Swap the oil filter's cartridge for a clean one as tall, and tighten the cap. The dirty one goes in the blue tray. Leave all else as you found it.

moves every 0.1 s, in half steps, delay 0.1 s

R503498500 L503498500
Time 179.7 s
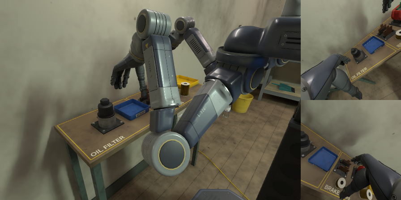C526 R514558466500600500429500570096t515488623i521606624m504606625r487607622l472604602e574561412 L486555386500600500571500430096t515512623i521394624m504394625r487393622l472396602e510567325

R503496500 L503496500
R503488500e500488500 L503486500e500490500
R504476499e500476500 L504474499e503478500
R504464499e500466500 L504466499e503468500
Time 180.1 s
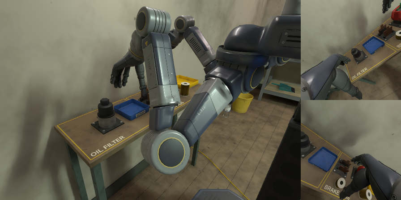C526 R514555466500600500429500570096t515488623i521606624m504606625r487607622l472604602e573558412 L486552386501600500571500430096t515512623i521394624m504394625r487393622l472396602e510564325

R504456499e498460501 L504458499e500460500
R503448500e496452501 L503448500e493452501
R504452502e496454501 L503448500e494454505
R504458502e498458501 L504456502e498460501
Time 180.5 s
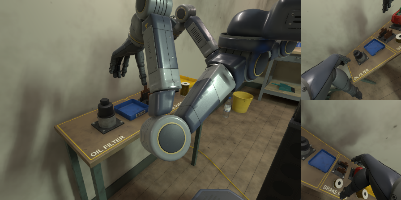C526 R514544466500600500429500570096t515488623i521606624m504606625r487607622l472604602e573548412 L486542386501600500571500430096t515512623i521394624m504394625r487393622l472396602e509554325

R503460500e500460500 L504460502e502462499
R503458500e500460500 L503460500e500462500
R504458499e500460500 L504458499e500462503
R504458499e500460500 L504456499e500462503
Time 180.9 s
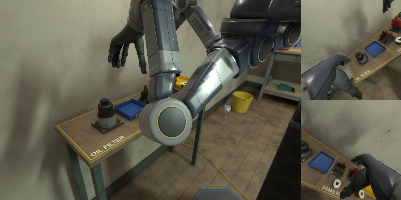C526 R514535466500600500429500570096t515488623i521606624m504606625r487607622l472604602e573539412 L486533386501600500571500430096t515512623i521394624m504394625r487393622l472396602e509545325

R503458500e500458500 L504456502e498460501
R503458500e500458500 L504458502e500460500
R503458500e500460500 L503460500e502460499
R504460499e500462500 L503460500e503462497
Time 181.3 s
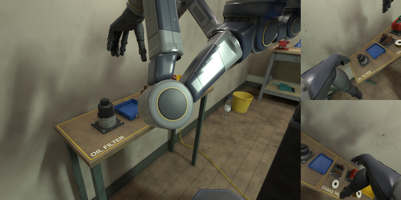C526 R514526466500600500429500570096t515488623i521606624m504606625r487607622l472604602e573530412 L486523386501600500571500430096t515512623i521394624m504394625r487393622l472396602e509536325

R504460499e500460500 L503458500e500462500
R503460500e500460500 L504458499e500462500
R504458502e498460501 L504458499e500462500
R504460502e498460501 L503460500e502462499
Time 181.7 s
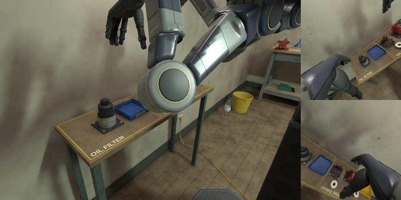C526 R514517466500600500429500570096t515488623i521606624m504606625r487607622l472604602e573521412 L486514386501600500571500430096t515512623i521394624m504394625r487393622l472396602e509527325

R503464500e500464500 L504464502e505462496
R504472499e504470499 L504470499e507470496
R504482499e504480499 L504480499e507482499
hold
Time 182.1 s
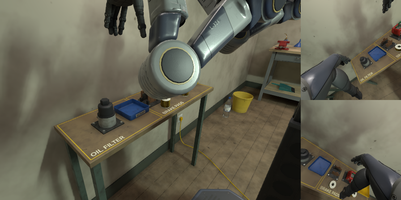C526 R514511466500600500429500570096t515488623i521606624m504606625r487607622l472604602e574514412 L486508386501600500571500430096t515512623i521394624m504394625r487393622l472396602e510520325

R503496500
R503496500
hold
hold
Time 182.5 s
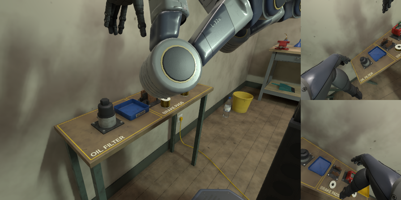C526 R514511466500600500429500570096t515488623i521606624m504606625r487607622l472604602e574514412 L485508386501600500571500430096t515512623i521394624m504394625r487393622l472396602e510520325

B500501500
B503506500
B508516501
B513527502
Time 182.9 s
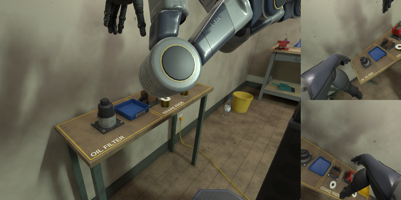C526 R512510465500600500429500570096t515488623i521606624m504606625r487607622l472604602e570514411 L484507386500600500571500430096t515512623i521394624m504394625r487393622l472396602e507520323

B517536503
B520542503
B523547503
B524550503
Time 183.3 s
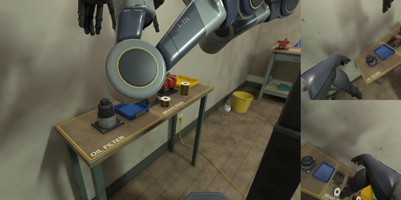C526 R490511457500600500428500570096t515488623i521606624m504606625r487607622l472604602e551514404 L463508377501600500572500430096t515512623i521394624m504394625r487393622l472396602e489520316

B524551503
B523548503
B521543503
B517537503
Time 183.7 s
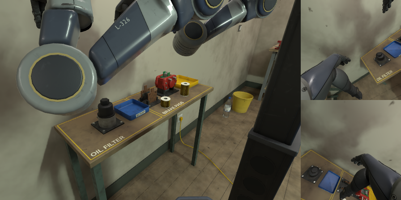C526 R467511447501600500428500569096t515488623i521606624m504606625r487607622l472604602e528514395 L440508367501600500572500431096t515512623i521394624m504394625r487393622l472396602e467520306

B514529502
B510520501
B504509501
hold
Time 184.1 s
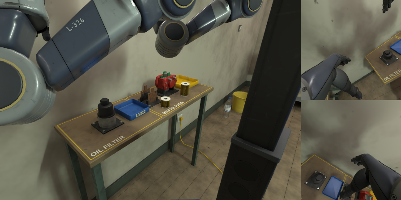C526 R457511443501600500427500569096t515488623i521606624m504606625r487607622l472604602e519514391 L430508363501600500573500431096t515512623i521394624m504394625r487393622l472396602e458520303

hold
hold
hold
hold
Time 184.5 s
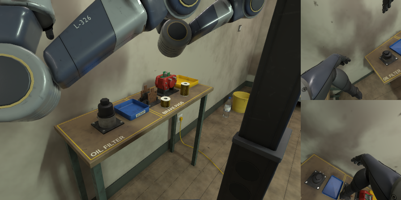C526 R459510443500600500427500569096t515488623i521606624m504606625r487607622l472604602e519514391 L433507364500600500573500431096t515512623i521394624m504394625r487393622l472396602e458520302

hold
hold
hold
R523514512t500501501i500499501m500498500r500498500l500499501 Lt500499500i500501500m500502500r500502500l500501501
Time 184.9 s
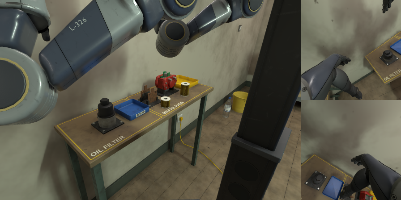C526 R457511443501600500427500569096t515488623i521606624m504606625r487607622l472604602e519514391 L431508363501600500573500431096t515512623i521394624m504394625r487393622l472396602e458520302

R536532524t500510501i500490501m500490500r500490500l500493504 L506498500t500496501i500505501m500505500r500505500l500503502
R548548535t500511501i500488501m500488500r500488500l500492504 Li500506501r500505500
R558558543t500508501i500494500m500488500r500488500l501492504 Lt500493501i500506501m500505500r500505500
R563562546t500506500i500495500m500495500r500495500l500497501 Lt500496501i500502500m500501500r500505500l500504502
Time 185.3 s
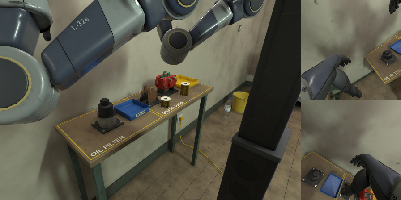C526 R467521450500600500427500569081t515498624i521594625m504595625r488595622l472597606e523524393 L431508363501600500573500431093t515508624i521401625m504399625r488399622l472399604e458520302

R566562546500498500500t500507501m500499500r500497500l500497501e530550511 Lt500484502i500507501m500504500
R566564546t501525500i500487501m500496500e533548511 Lt500499500i500501500r500502500l500502501
R565564545t500509501i500495501m500497500e536548514 Lt500487501i500507501m500504500l500501500
R563564546t500496499i500501500m500499500 Lt500506499i500498500m500501500
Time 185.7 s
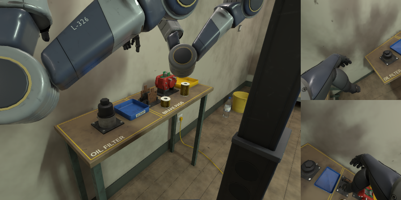C526 R481536460500600500426500568058t516515625i521586626m504590625r488592622l473590609e531535395 L432508363501600500573500431080t515499625i521405626m504403625r488402622l472402605e458520302

R563564546
R564562548 Li500496499l501501501
R566562546t500496500
R566564546e547540518
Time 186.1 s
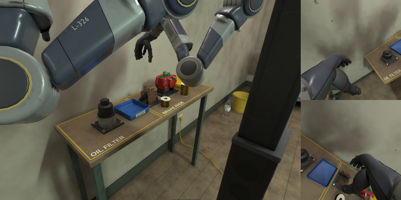C526 R495550471500600500427500568073t515503624i521591626m504591625r488592622l473590609e541546400 L431508363501600500573500431085t515503625i521403626m504403625r488402622l472402606e458520302

R565564545e548536517 Ll500499500
R562562545e551534520
R559558541500498500500e549530521
R548548535e540522516
